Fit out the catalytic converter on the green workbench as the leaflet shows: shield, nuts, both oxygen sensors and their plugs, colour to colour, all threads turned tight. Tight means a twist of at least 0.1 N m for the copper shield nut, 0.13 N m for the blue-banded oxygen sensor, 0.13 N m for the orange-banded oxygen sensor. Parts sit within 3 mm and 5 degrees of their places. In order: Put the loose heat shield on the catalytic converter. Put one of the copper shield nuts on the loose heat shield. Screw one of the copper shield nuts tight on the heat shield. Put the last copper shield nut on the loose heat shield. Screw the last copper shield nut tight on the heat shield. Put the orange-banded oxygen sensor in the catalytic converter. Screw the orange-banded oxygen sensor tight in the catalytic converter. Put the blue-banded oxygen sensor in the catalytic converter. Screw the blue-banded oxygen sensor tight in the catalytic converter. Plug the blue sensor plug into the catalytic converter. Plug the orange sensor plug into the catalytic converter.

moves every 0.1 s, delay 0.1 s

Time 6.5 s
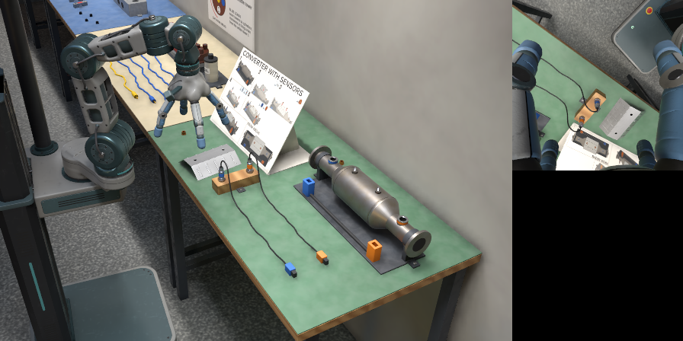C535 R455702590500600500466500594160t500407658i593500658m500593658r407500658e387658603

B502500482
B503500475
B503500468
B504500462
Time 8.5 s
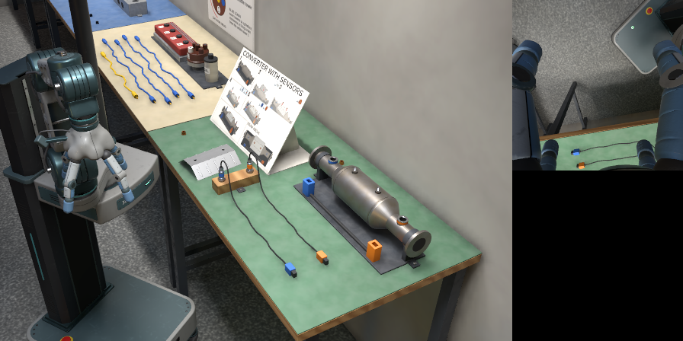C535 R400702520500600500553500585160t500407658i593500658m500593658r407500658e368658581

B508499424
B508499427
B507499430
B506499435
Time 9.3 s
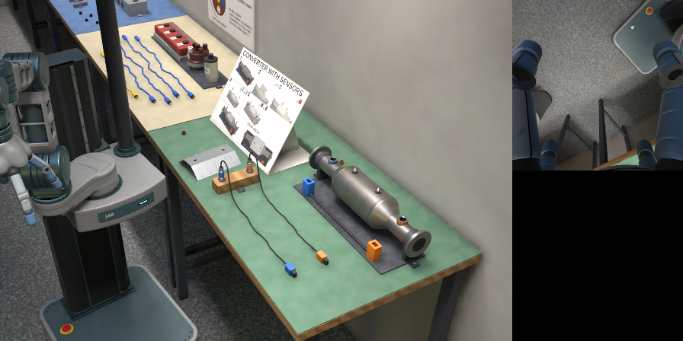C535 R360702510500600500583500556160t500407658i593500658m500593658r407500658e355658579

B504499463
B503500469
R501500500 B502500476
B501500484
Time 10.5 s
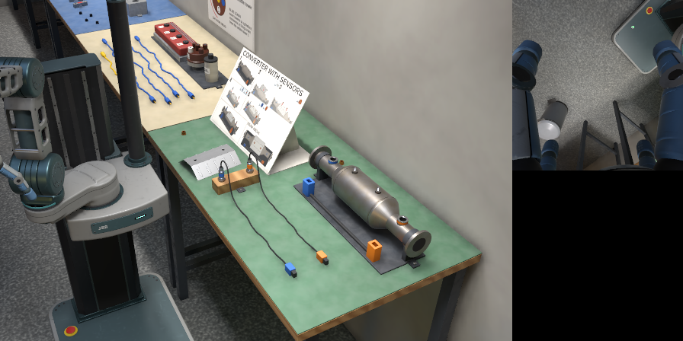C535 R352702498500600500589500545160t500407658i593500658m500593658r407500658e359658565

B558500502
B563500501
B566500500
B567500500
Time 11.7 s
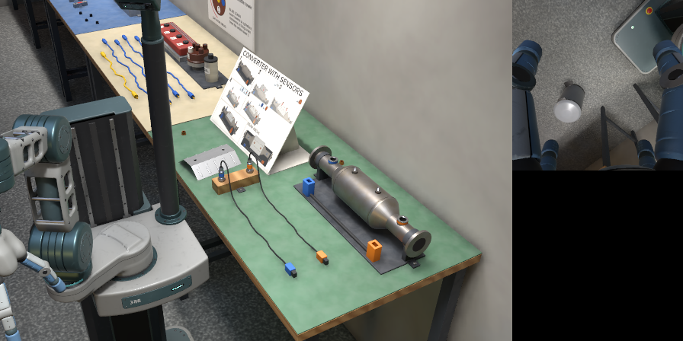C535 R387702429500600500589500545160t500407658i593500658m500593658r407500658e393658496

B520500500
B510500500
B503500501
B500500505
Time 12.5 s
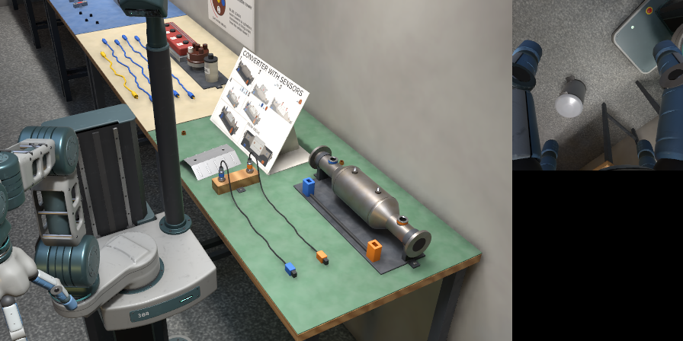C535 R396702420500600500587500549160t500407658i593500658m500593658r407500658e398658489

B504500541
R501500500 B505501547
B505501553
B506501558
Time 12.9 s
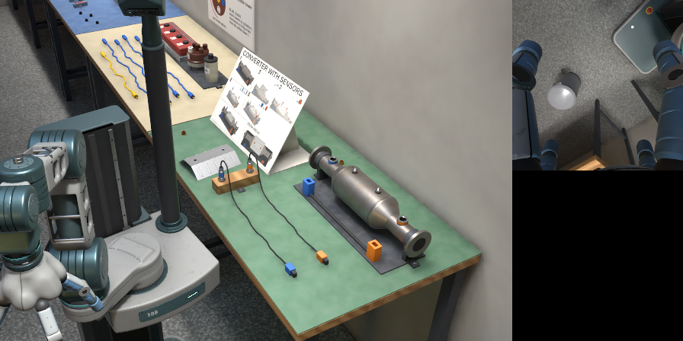C535 R412702417500600500580500560160t500407658i593500658m500593658r407500658e405658486

B507501562
B507501567
R501500500 B507501571
B508501575
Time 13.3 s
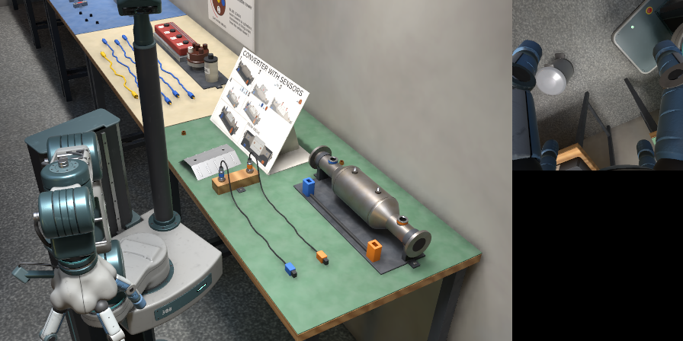C535 R435702417500600500567500575160t500407658i593500658m500593658r407500658e416658482

B508501577
B508501580
B509501582
B509501583
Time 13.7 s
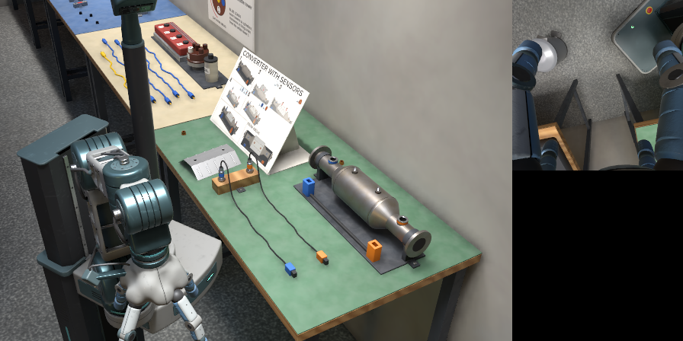C535 R464702423500600500547500588160t500407658i593500658m500593658r407500658e429658481

B509501583
B508501583
B508501583
B508501582
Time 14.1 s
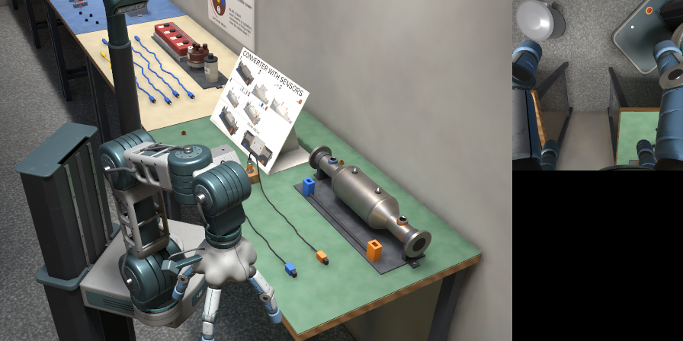C535 R491702436500600500523500597160t500407658i593500658m500593658r407500658e443658484

B509501580
B508501577
B508501574
B507501570
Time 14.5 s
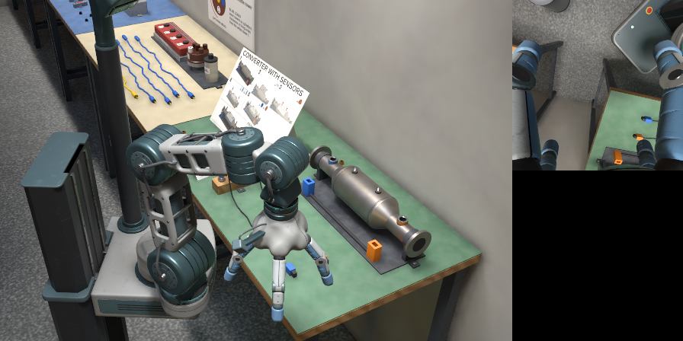C535 R514702454500600500499500600160t500407658i593500658m500593658r407500658e455658489

B507501566
B506501562
B506501558
B505501552
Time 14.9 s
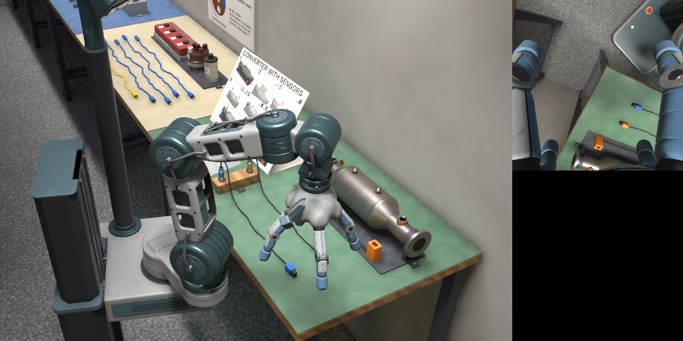C535 R529702473500600500479500598160t500407658i593500658m500593658r407500658e464658495

B505501546
B504501540
R500500499 B503501534
B502501528
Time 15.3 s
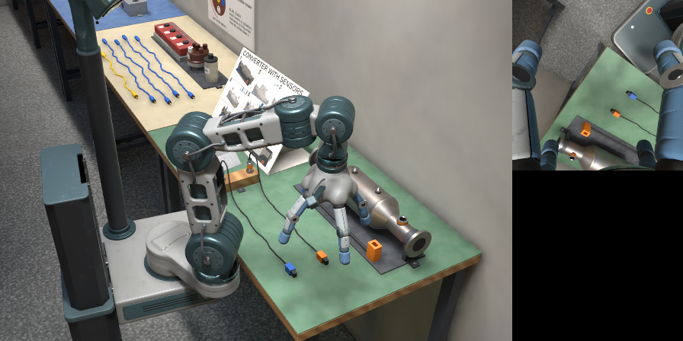C535 R536702488500600500466500594160t500407658i593500658m500593658r407500658e469658500

B502501521
B502501514
R500500499 B501501507
hold
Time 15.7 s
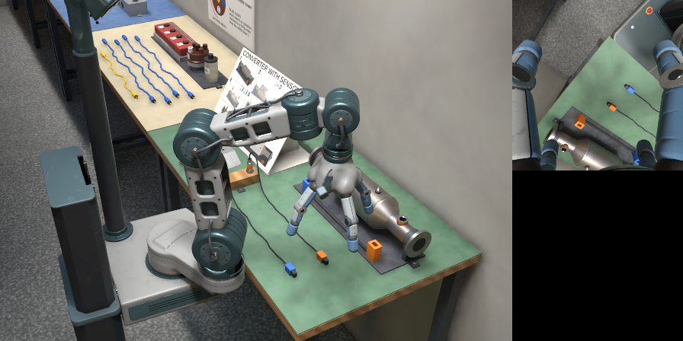C535 R539702494500600500461500592160t500407658i593500658m500593658r407500658e470658502

hold
hold
B500500500
Ri503500499r497500499
Ri511500495r489500495
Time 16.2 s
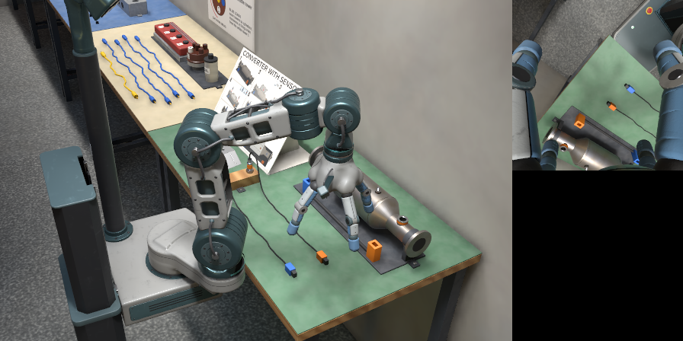C535 R539702494500600500460500592160t500407658i593500658m500593658r407500658e470658502

Ri518500490r482500490
Ri521500487r479500487
hold
Ri513500491r487500491
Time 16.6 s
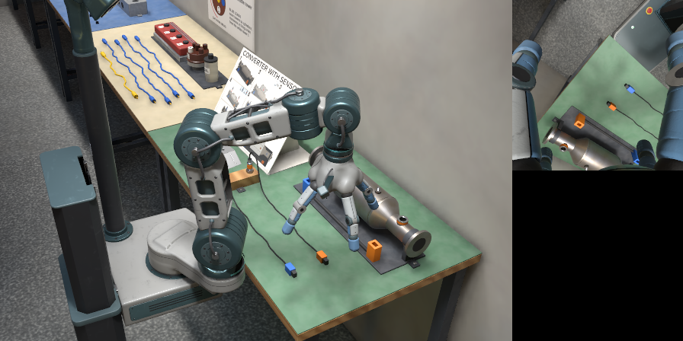C535 R539702494500600500460500592160t500407658i611500648m500593658r389500648e470658502

Ri508500494r492500494
Ri507500494r493500494
Ri504500496r496500496
Re501500505
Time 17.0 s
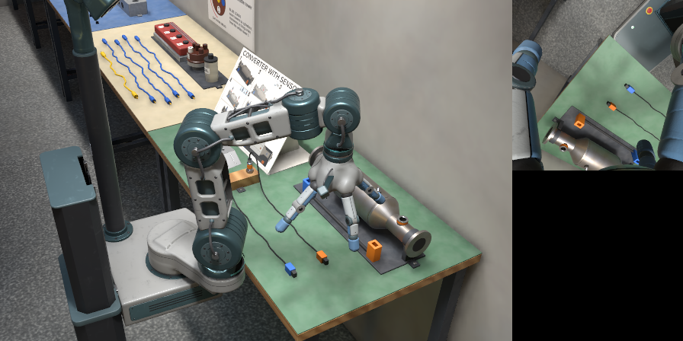C535 R539702494500600500460500592160t500407658i622500640m500593658r378500640e470658502

Re502501513
Re504501518
Re505501520
Re505501521
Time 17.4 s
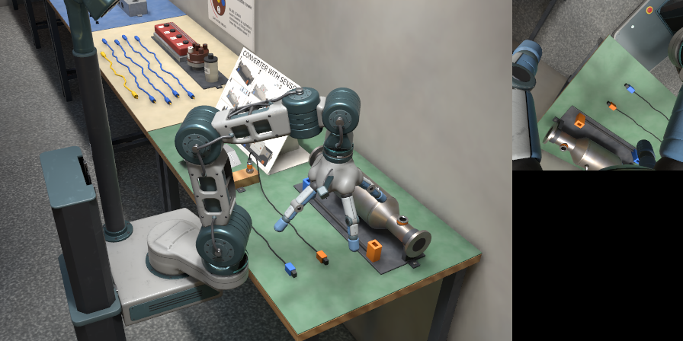C535 R539702494500600500460500592160t500407658i624500638m500593658r376500638e472658509

Re506501522
Re507500523
Re508500522
Re508500522
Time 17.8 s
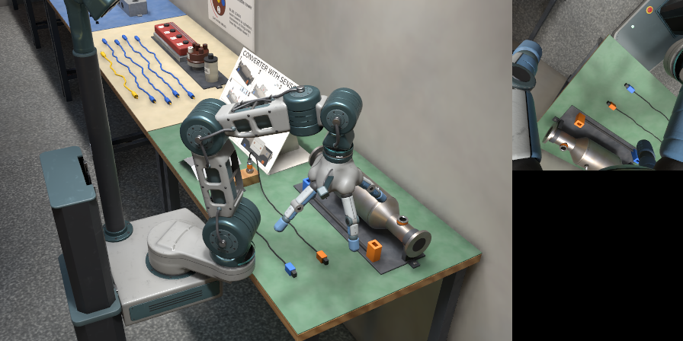C535 R539702494500600501460500592160t500407658i624500638m500593658r376500638e474658518

Re509500522
Re510499521
Re510499520
Re510499519
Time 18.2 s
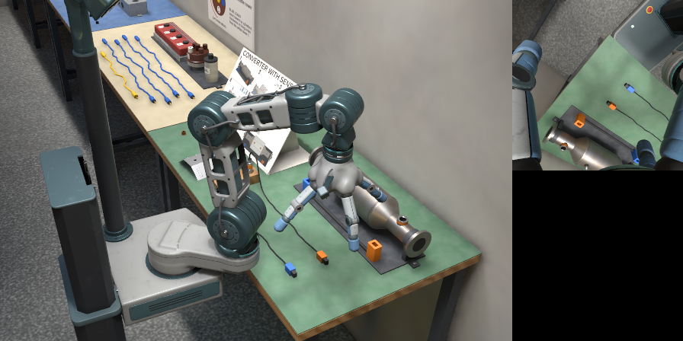C535 R539702494500600500460500592160t500407658i624500638m500593658r376500638e478658526

Re510499519
Re511499518
Rt500501500m500499500e510499516
R504500501499499499500t500512500m500488500
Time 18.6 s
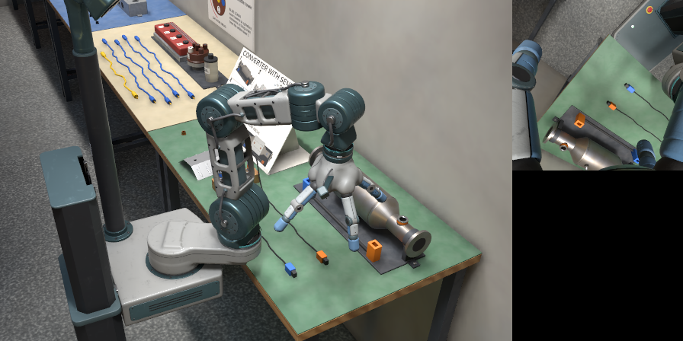C535 R539702494500600501460500592160t500407658i624500638m500593658r376500638e483658533

R509499503498498497500e503499507
R518499508497496495500t500511500m500489500
R527498515495493492500t500510499m500490499
R535498523494490490500t500511500m500489500
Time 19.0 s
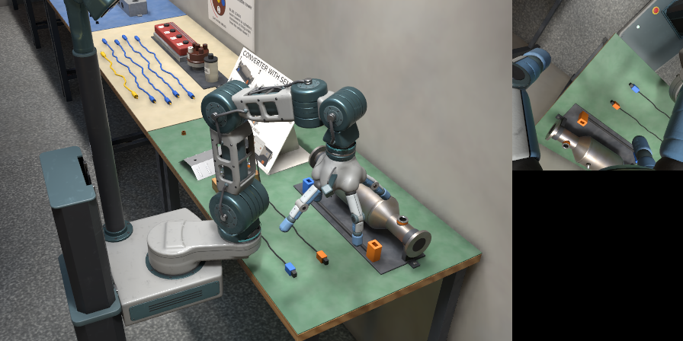C535 R544702496505600498457505590142t500420658i624500638m500581658r376500638e483658536

R538497530494488489500t500511500m500489500
R537497538495487489500t500512500m500489500
R534497544496486489500t500511500m500489500
R529497549497486490500t500511500m500489500
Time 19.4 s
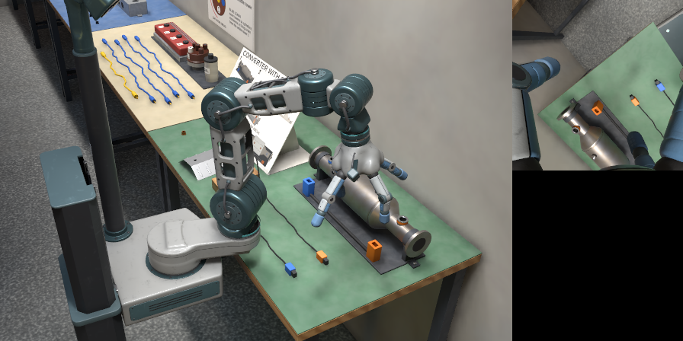C535 R560701509521597492443519580115t500434658i624500638m500568658r376500638e482658539

R524497552498486491500t500512500m500489500e492501503
R520498555498486492500t500512500m500489500e492501503
R516498554499485492500t500512500m500488500e492500505
R511499556499485493500t500512500m500488500e491500508
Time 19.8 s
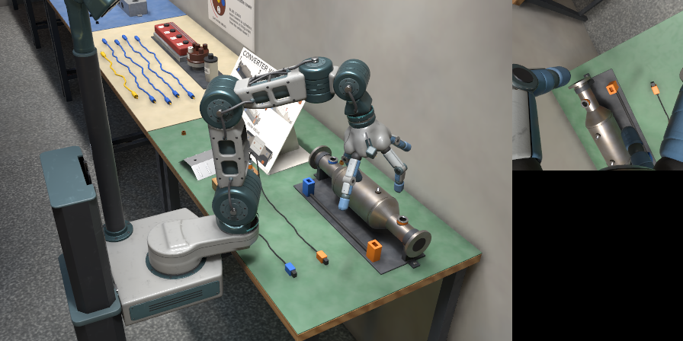C535 R571700530534594494431529567088t500448658i624500638m500556658r376500638e479658542

R507500557499486493500t500512500m500488500
R503501557500486493500t500513500m500487500
R499501556500486494500t500513500m500487500
R495502555500485494500t500513500m500487500
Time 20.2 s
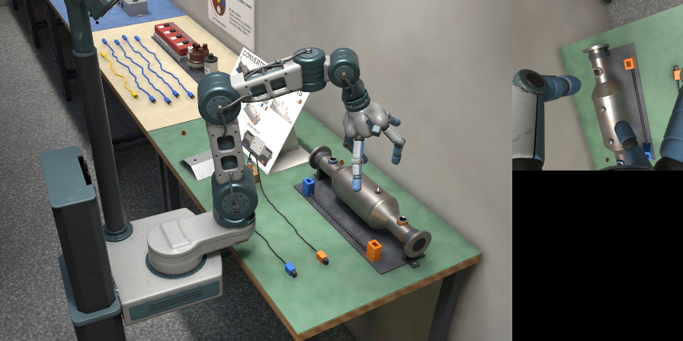C535 R574700554543590501422537551059t500464658i624500638m500541658r376500638e475658546

R492503556500485494500t500513500m500487500
R489504555500485495500t500513500m500487500
R486504554500485495500t500506499m500486499
R483505553501485495500m500497499
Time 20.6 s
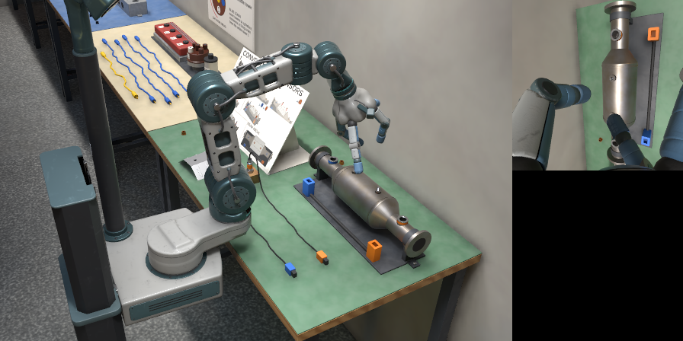C535 R570701578549587510416543533028t500479658i624500638m500526658r376500638e471658549

R480506551501485495500t500510495i498500502m500485493r502500502
R477507550501485495500t500502500i501500500m500496500r499500500
R474508549500485495500t500510495i498500502m500482492r502500502
R470508548500485495500t500517489i494500505m500472481r506500505
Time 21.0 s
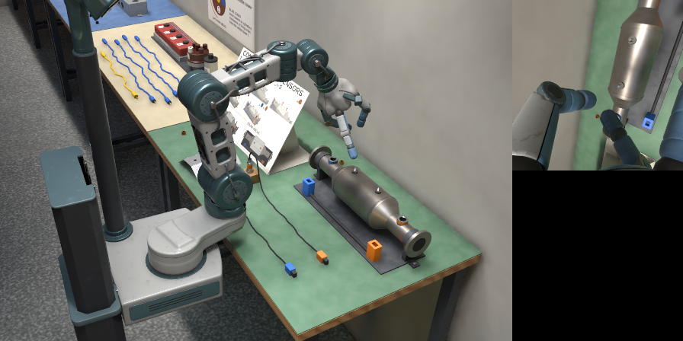C535 R562704600552583522414550514011t500485655i624500638m500516655r376500638e466659550

R468509546500485495500t500497502i501500500m500503502r499500500
R467510543501485495500t500501500i498500501m500497499r502500501
R465511541501484495500t500495503i493500505m500506504r507500505
R462512539500484496500t500496502i502500498m500506503r498500498
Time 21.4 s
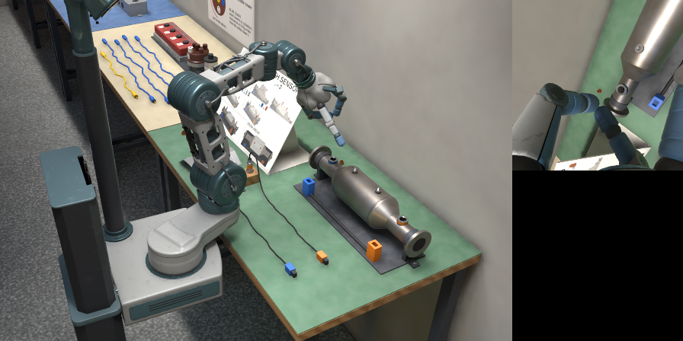C535 R549708619552579533417556496000t500489654i621500640m500508652r379500640e461659549

R459513537500484496500t500493504m500510506
R458514535501484495500i505500496m500508504r495500496
R457514532501484495500i503500497r497500497
R455515529500484495500m500502501
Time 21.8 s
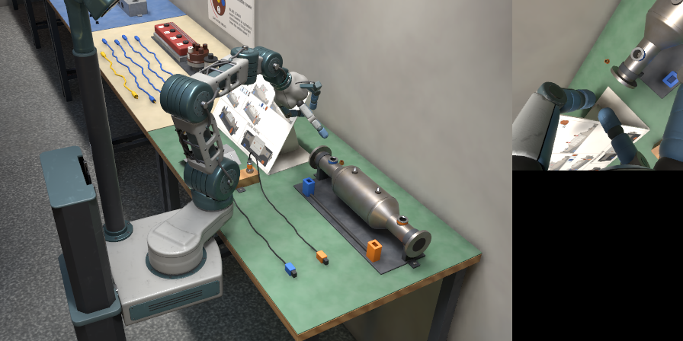C535 R532714635548575545425562478015t500483657i623500639m500516657r377500639e457660548

R453516527500484495500
R453517524501484495500
R452518522501483495500
R451519519500483494500i500500501r500500501
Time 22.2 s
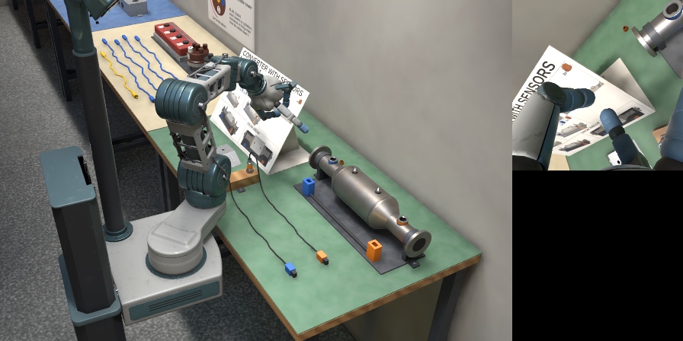C535 R512720647542571556437567462016t500482658i624500638m500518658r376500638e455661546

R450520516500483494500
R459516512500486495500
R475511506501492497500
R486507503501495499500
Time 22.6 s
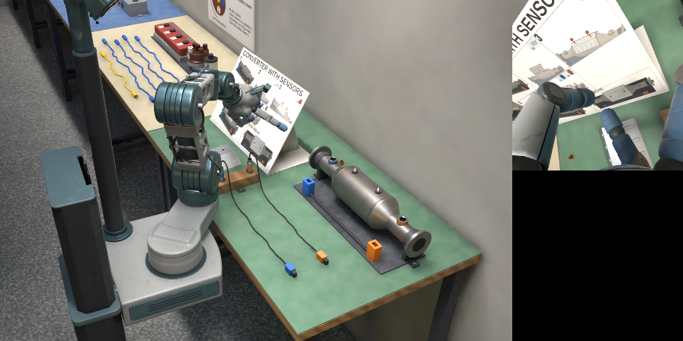C535 R493728653535568564452572450016t500482658i624500638m500518658r376500638e454662545

R488505502500496499500
R488505502500496499500
R487505502500496499500i500500499e516500499
R488506503500495499500e533498501
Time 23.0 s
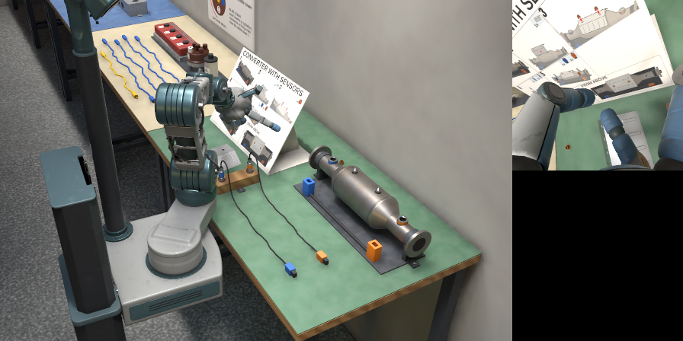C535 R488730654533567566457573447016t500482658i624500639m500518658r376500638e456662545

R490506502500496499500e544496505
R483508502500494498500e543494511
R472512502501491496500e535493518
R465516502501488495500e522492523
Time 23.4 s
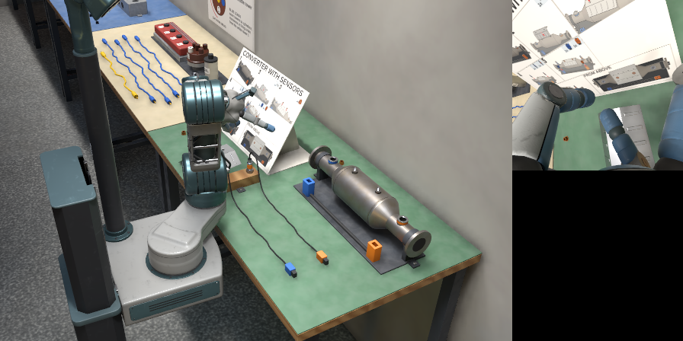C535 R482733655529566569463574444016t500482658i624500638m500518658r376500639e473659549

R458520502501486494500e510493527
R452523500501484494500e497495529
R449526497501483493500e486498528
R450527495501482493500e478501525
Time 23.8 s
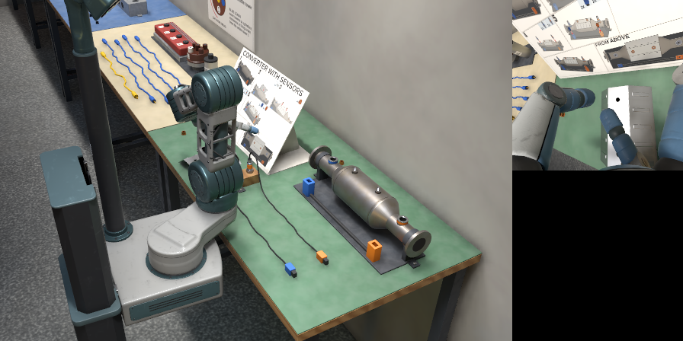C535 R464742656521563575482578440016t500482658i624500638m500518658r376500639e473657561

R452529492502482493500e472506521
R452529490502482492500e467509518
R457527488502483493500e467512512
R462524490502485494500e471513507
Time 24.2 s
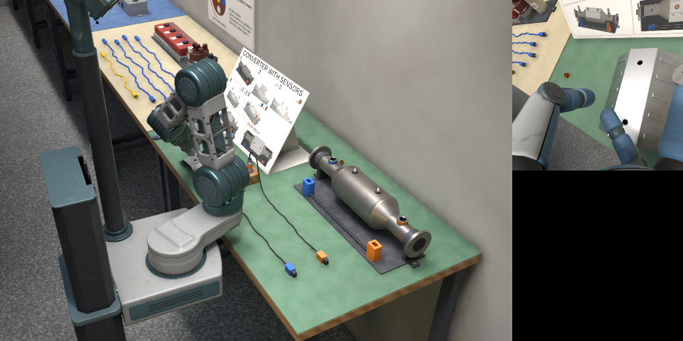C535 R443754653508559580506580440016t500482658i624500638m500518658r376500639e460661569

R473519491502489495500e478512502
R482513493501493497500e486509500
R490506496500496499500e494505499
Re499501500
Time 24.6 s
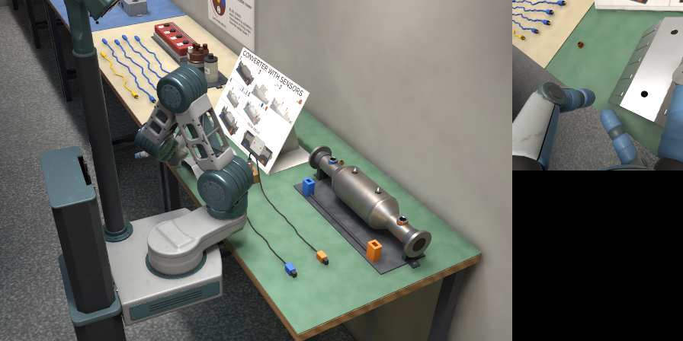C535 R432761650501557582519580444016t500482658i624500638m500518658r376500639e452665569

R500500500
R501500500500500500500
R500500500
hold
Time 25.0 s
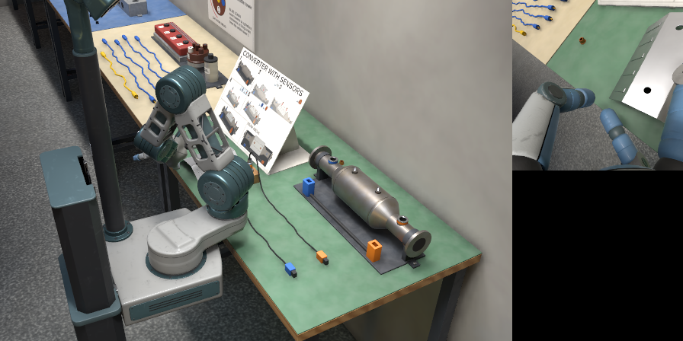C535 R432761650500557582520580444016t500482658i624500638m500518658r376500639e452665569

R500501500
R501505500e499505499
R502510501e496509501
R505515501e493511504
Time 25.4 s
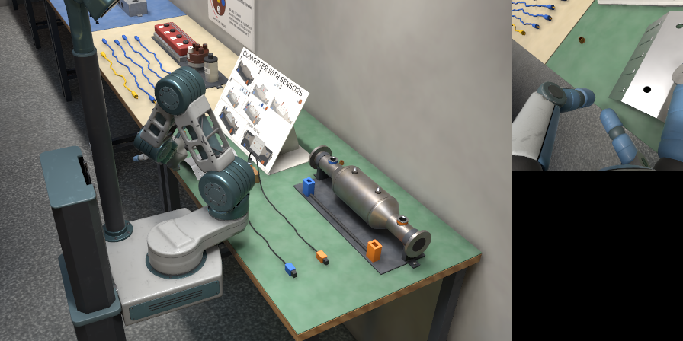C535 R432763650500557582520580444016t500482658i624500638m500518658r376500639e452667569

R505519501
R506520502
R506516503
R507511504
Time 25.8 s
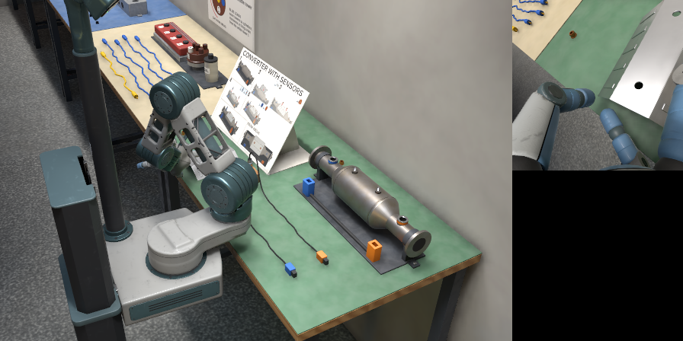C535 R435770651500557582520580444016t500482658i624500638m500518658r376500639e447671573

R508507505
R509503506
R508501506
R507499504
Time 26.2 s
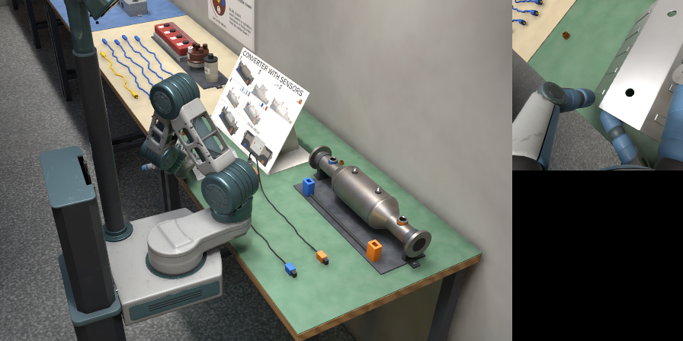C535 R438772653500558582520580444016t500482658i624500638m500518658r376500639e448672576

R505499503
hold
hold
Rt500502500m500497500
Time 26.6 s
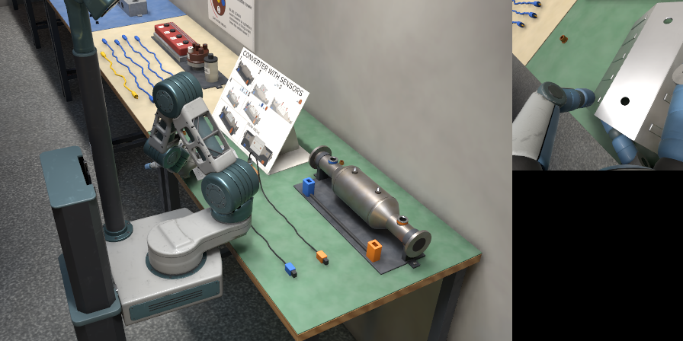C535 R439772654500557582520580444016t500482658i624500638m500517658r376500639e449672576

Rt500505500m500495500
Rt500505500m500495500
Rt500505500m500495500
Rt500505500m500495500
Rt500505500m500495500
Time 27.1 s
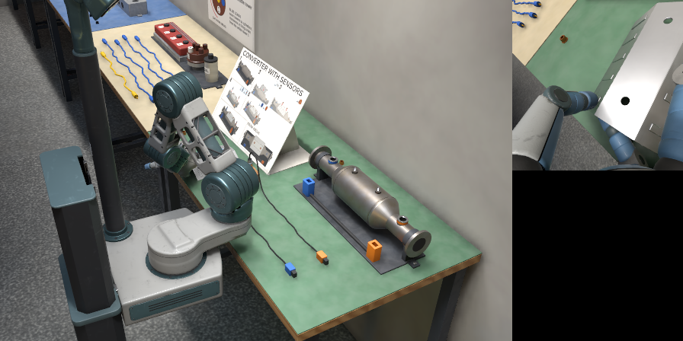C535 R439772654500557582520580444004t500489658i624500638m500511658r376500639e449672576

Rt500506500m500494500
Rt500505497m500493496
R500501500t500514491i497500503m500479486r503500503
Rt500522483i494500505m500468473r506500505
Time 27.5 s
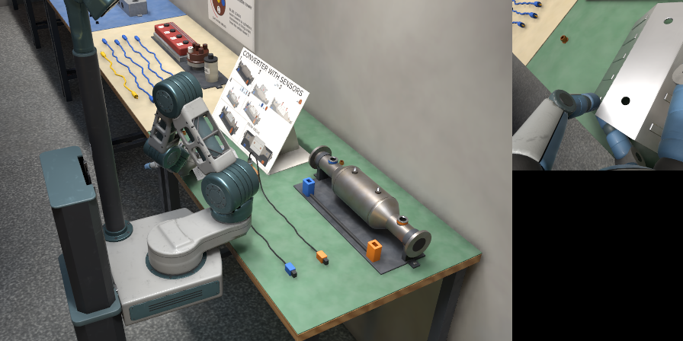C535 R439772654500557582520580444000t500491657i624500639m500508657r377500639e449672576

Rt500521485i493500506m500469475r507500506
Rt500517489i493500506m500475482r507500505
Rt500519487i493500505m500471478r507500505
Rt500522484i493500505m500467473r507500505
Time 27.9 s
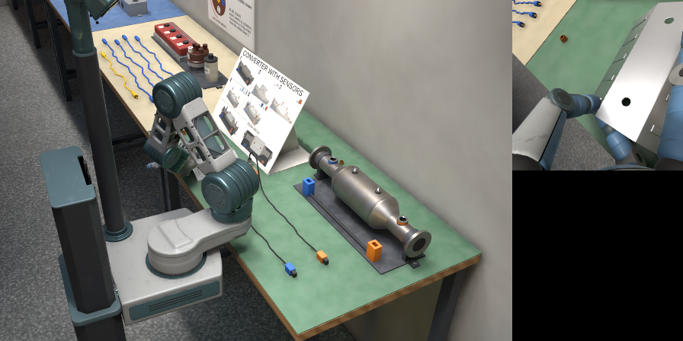C535 R439772654500557582520580444000t500492656i616500645m500507656r385500646e449672576

Rt500525482i493500505m500464468r507500505
Rt500527479i493500505m500460463r507500505
R500499500i493500505r507500505
R500498500t500527479i495500503r507500504
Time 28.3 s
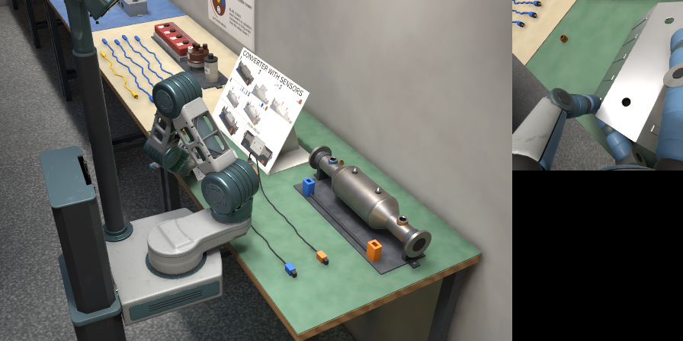C535 R439772654500557582520580444000t500493656i607500651m500507656r393500651e449672576

R500496500i499500500r504500502
R500493499
R500489499i499500500m500460462r502500501
R500487500i495500502m500461463r504500502
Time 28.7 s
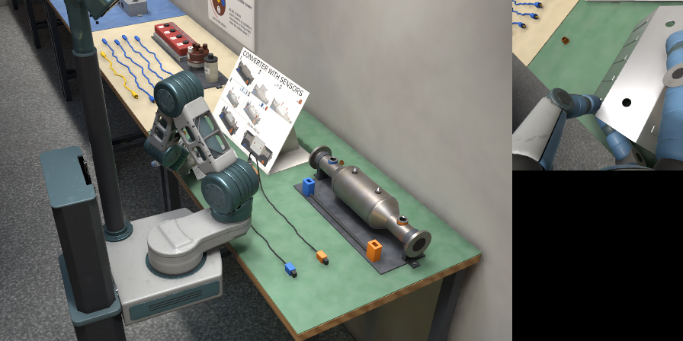C535 R439770654500558582520580444000t500493656i606500652m500507656r397500653e451670575

R501486500t500522485i493500504m500466472r505500502
R501485500t500517489i492500504m500473480r506500503
R500484500t500513492i492500504m500478484r505500502
R500483500t500517489i496500502m500473480
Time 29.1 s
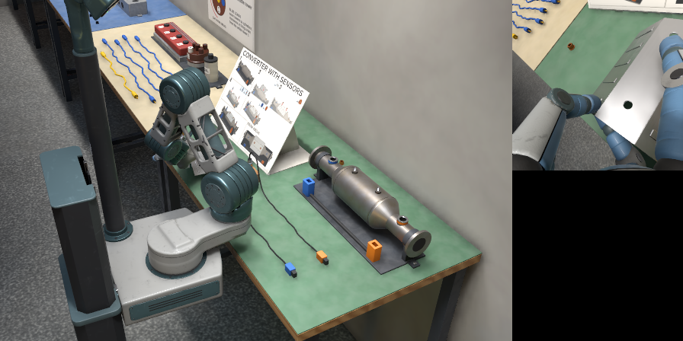C535 R439763654500558582520580444000t500492656i597500656m500507656r403500656e456666572

R500481500t500520486m500469475r501500500
R500478500t500523484i501500499m500465471
R500476500t500526481m500462466r498500499
R500474500t500527479m500460462
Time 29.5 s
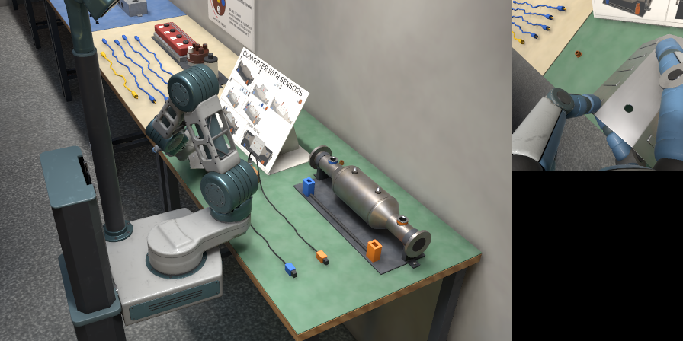C535 R439755654500558582520580444000t500493656i596500656m500507656r404500656e462662567

R500473500
R500475500m500460463
R500479500
R500485500
